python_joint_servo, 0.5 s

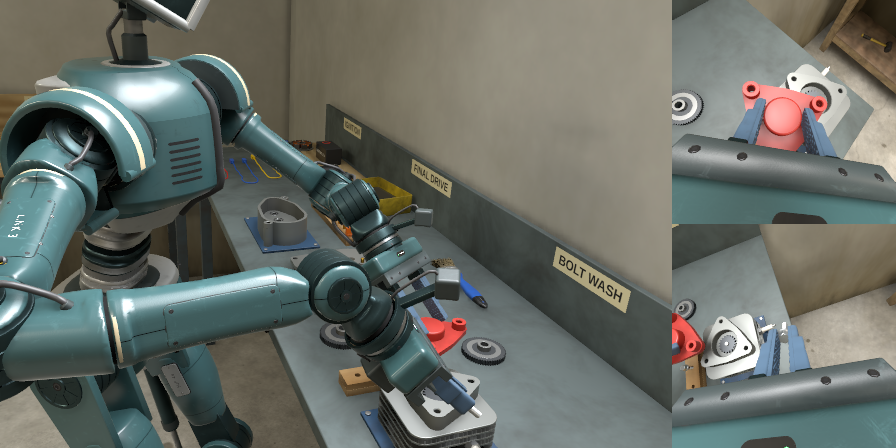R joints 53 72 -54 108 -110 49 13, 549 -320 189, 66 27 -70, 38 -93 0, 12. L joints 55 7 -68 98 -157 78 47, 514 -97 148, 62 -34 -71, -48 -88 -1, 46. Torso joints 457. Base. Camera 494 -891 606, -14 92 -37, 98 17 5
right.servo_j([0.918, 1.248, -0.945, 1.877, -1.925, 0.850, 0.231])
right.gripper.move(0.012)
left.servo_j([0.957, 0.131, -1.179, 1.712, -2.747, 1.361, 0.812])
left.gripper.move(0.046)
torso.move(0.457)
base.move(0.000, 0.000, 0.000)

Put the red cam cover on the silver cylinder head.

right.servo_j([0.915, 1.254, -0.945, 1.867, -1.907, 0.842, 0.208])
right.gripper.move(0.000)
left.servo_j([0.970, 0.129, -1.216, 1.693, -2.750, 1.339, 0.843])
left.gripper.move(0.036)
torso.move(0.458)
